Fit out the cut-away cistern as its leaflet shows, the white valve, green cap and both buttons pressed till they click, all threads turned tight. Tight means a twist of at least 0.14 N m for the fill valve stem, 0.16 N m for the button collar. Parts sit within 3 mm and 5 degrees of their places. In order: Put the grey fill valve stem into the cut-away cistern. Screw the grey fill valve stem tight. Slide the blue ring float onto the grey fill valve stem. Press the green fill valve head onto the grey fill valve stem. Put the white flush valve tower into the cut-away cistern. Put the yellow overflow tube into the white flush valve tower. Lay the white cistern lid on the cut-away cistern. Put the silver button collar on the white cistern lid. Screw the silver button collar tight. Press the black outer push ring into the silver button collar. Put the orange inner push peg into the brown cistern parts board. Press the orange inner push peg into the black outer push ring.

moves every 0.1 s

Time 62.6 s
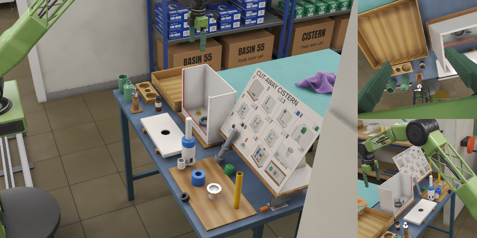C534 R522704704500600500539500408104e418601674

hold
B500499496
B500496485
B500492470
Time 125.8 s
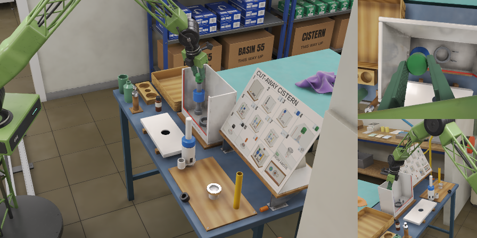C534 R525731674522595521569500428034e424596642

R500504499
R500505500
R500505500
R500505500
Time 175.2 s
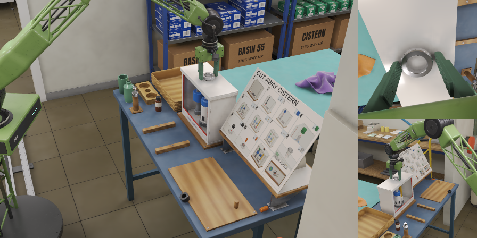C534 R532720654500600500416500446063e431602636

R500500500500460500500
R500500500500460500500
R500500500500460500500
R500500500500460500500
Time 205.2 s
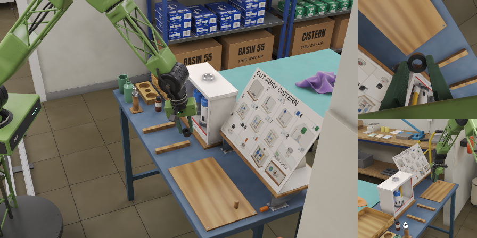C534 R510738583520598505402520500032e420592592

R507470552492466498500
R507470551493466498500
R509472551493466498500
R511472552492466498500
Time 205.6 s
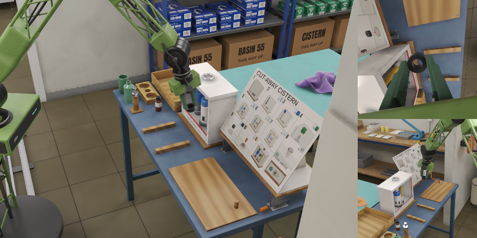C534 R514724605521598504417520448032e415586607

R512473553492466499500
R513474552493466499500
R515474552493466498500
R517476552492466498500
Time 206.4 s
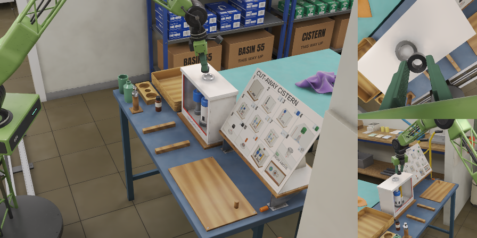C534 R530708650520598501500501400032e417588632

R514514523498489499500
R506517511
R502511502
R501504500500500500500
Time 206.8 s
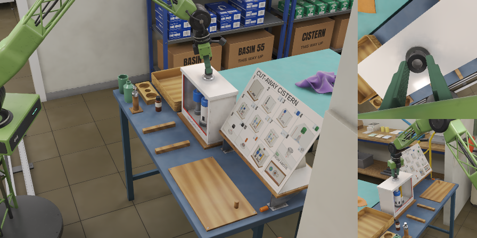C534 R533713654521598501506500400032e421593636

hold
R500500500
hold
R500502500
R499505500499500500500
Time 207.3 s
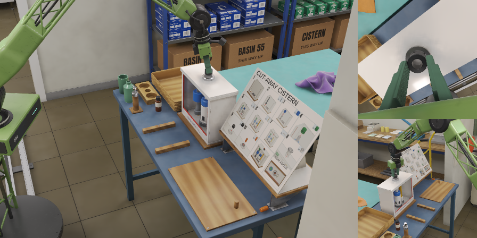C534 R533713654521598501506500400032e422593636

R499506500
R500505500
R500505499
R500506499
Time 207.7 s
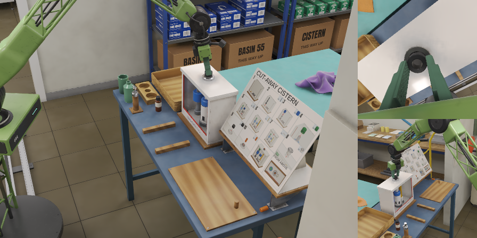C534 R533716654521598500506499400032e422594636

R500505500
R500505500
R500505500
R500505500
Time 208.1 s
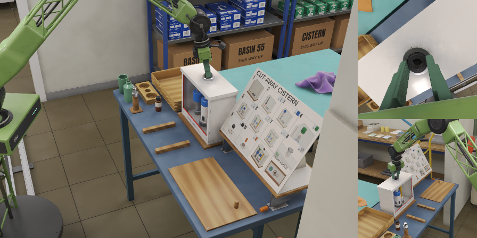C534 R533718654521598500506499400032e423595636

R500505500
R500507500
R500509500
R500511500
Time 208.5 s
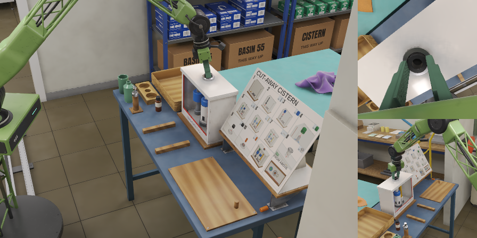C534 R533718654522598500506499400032e423595636

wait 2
R500509500
R500507500
R500505500
R500503500
R500502500
R500500499
R500499500
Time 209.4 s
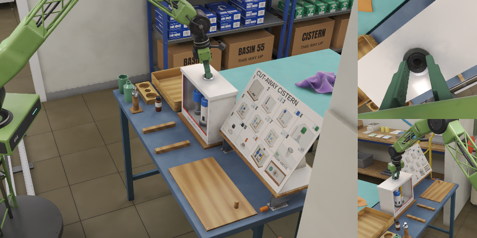C534 R533718654521598501506499400032e423595636

R500498500
R500497500
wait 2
R500499500
R500500500500500500510
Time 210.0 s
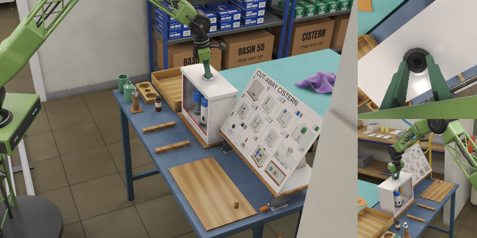C534 R533718654521598500506499400032e423595636

R500500500500500500508
hold
hold
hold
hold
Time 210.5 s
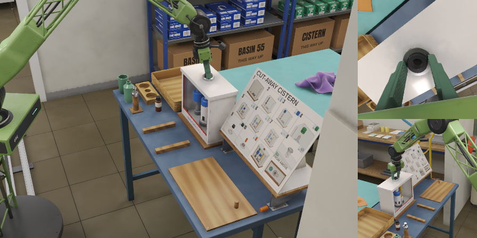C534 R533718654521598500506499400040e423595636

R500487499
R499475495500500500491
R496471483500499500500
R497478469500498500500
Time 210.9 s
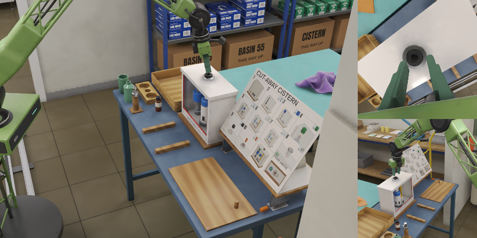C534 R532711652521598501506499400034e420591634

R499489453500497499500
R501501443501496499500
R506510440501495500500
R510514440500495499500
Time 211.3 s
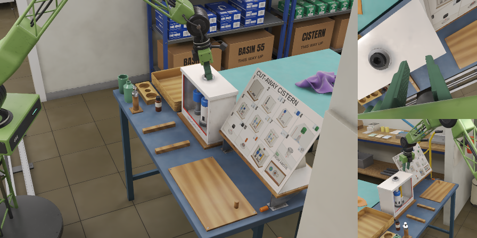C534 R532709627522598503513500401031e419589621

R513517441500495499500
R514518441500496499500
R517520442500496499500
R518520444501495499500
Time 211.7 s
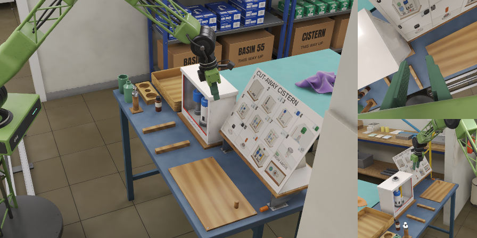C534 R538717601523597505520500402031e425595606

R520522445501495499500
R521522445500496498500
R522522446500496498500
R523524447500495498500
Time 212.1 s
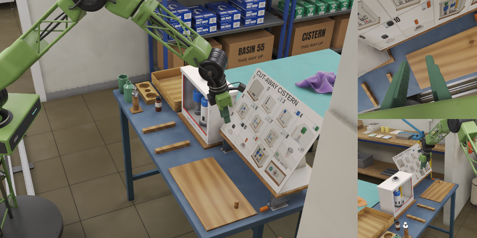C534 R547726577524597508527501404031e434606591

R524526447500495499500
R524526448500496499500
R525528450500496498500
R526529451500496498500
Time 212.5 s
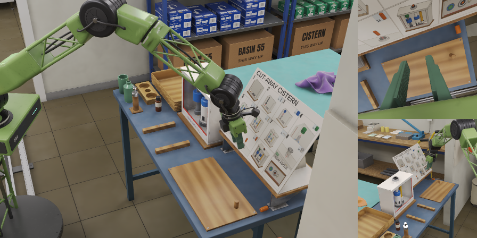C534 R557738553525596510534501406031e443622576

R527532452500495498500
R526534454500495498500
R525538458501496498500
R524541461500496498500
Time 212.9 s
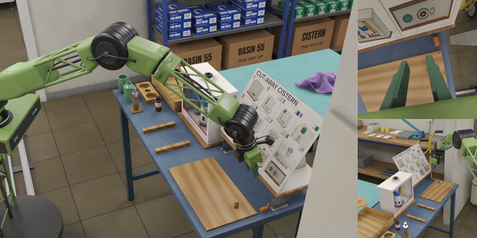C534 R568753533526596513541501409031e453644561

R520543469500497498500
R514541479500498498500
R508534488
R504525495500499499500
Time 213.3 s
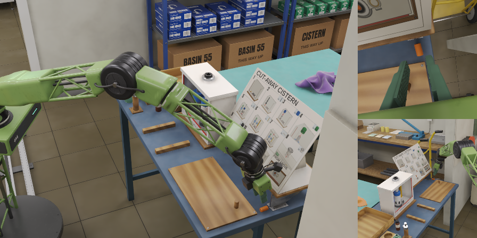C534 R574769523527595514544500410031e459664554

R501512499
R500504500
R500500500
hold
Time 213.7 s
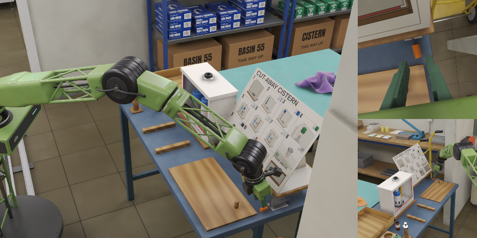C534 R574774522527595514545500411031e459666553

R501501500500500500497
R503507502499500501500
R506515503498500503495
R507520504498500503500
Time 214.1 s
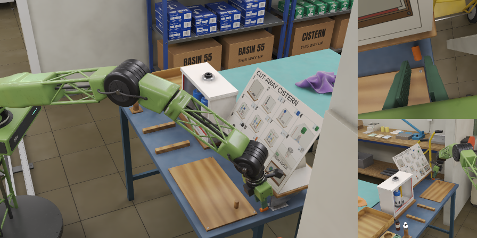C534 R576777522525596513545500411026e461671554

R507520504499500502500
R505517503
R504514502
R502507501
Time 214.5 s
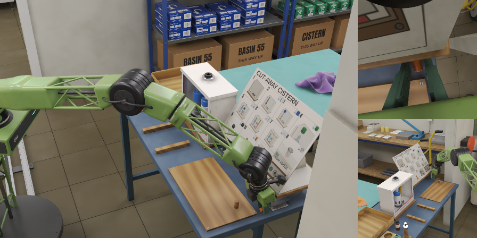C534 R578785524523596512545500411026e464679555

R501502501
hold
R500500500500500500474
hold
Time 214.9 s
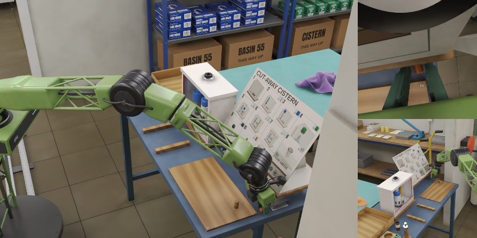C534 R578785524524596512545500411026e464679555

hold
hold
hold
hold
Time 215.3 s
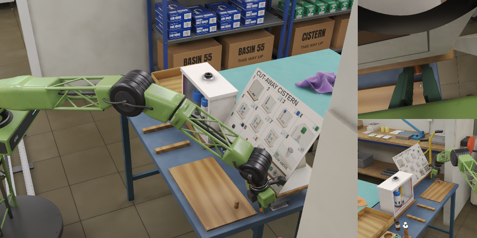C534 R578785524524596512545500411015e464680555

hold
hold
R498487500
R493474502
R483468510500502500500
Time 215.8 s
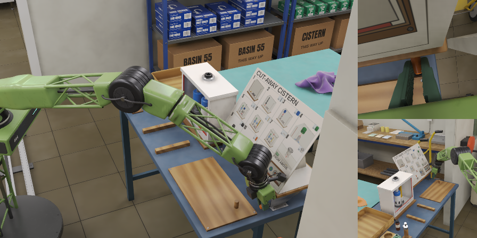C534 R577780524524596512545500411015e462674555

R473474520500504501500
R462479524499505501500
R454486522500506501500
R449495515500507501500
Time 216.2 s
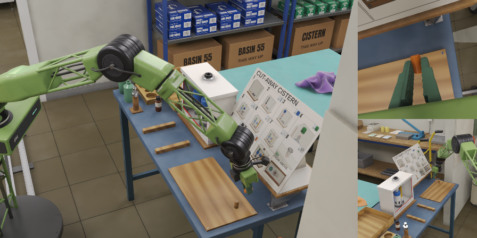C534 R562771534525596509538499407015e454648561

R448502507500507501500
R452511498500505501500
R458519491501504501500
R472523491501503501500
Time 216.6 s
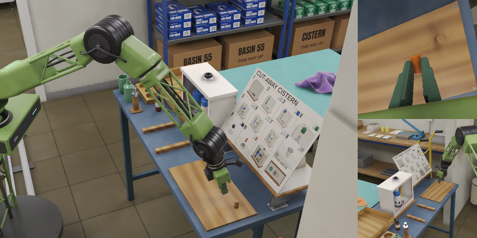C534 R541775534525596507529500404015e447634560

R486520495
R496513498
hold
hold
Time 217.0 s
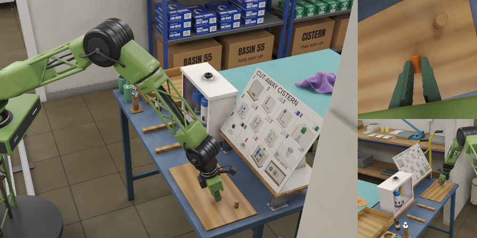C534 R537780533525597507528500404015e447636558

R500501500
hold
hold
hold
R499503500
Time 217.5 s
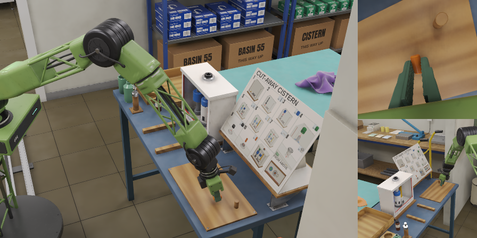C534 R537781533525597507528500404015e447636558

R499505500
R500505500
R500504500
R500504500
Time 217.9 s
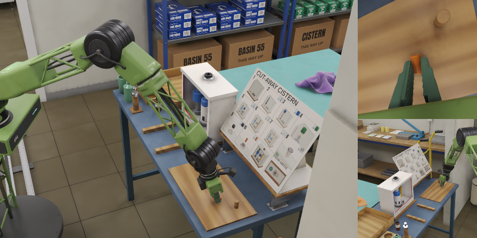C534 R537783533525597507528500404015e448638558

R500503500
hold
R500501500
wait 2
R500501500500500500511
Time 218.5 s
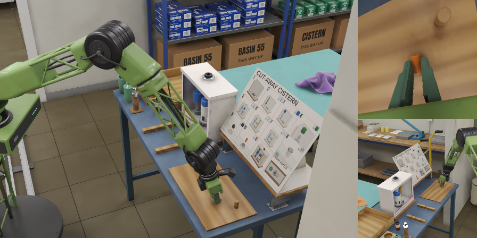C534 R537784533525597507528500404015e448638558

hold
hold
hold
hold
hold
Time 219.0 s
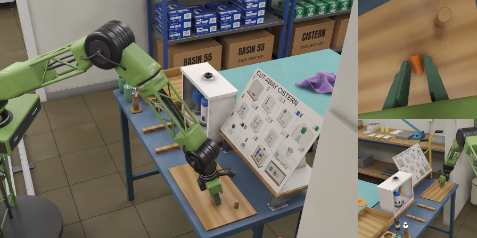C534 R537784533525597507528500404026e448638558

R499488499500502500500
R499477499501506501500
R499478500503516502500
R500489500506527504500
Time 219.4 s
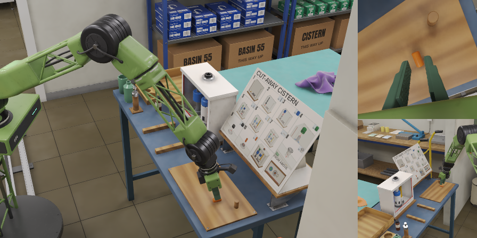C534 R536776533524597506511504401026e446633559

R500494500507531505500
R501494500506532505500
R501497501506533505500
R501497500506534505500
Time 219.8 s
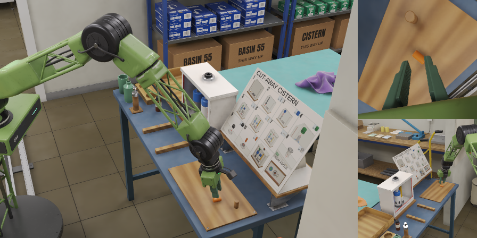C534 R537774533520598505461513409026e446633560

R500497500506535505500
R500498501506535505500
R500498500505534505500
R501498500504534504500
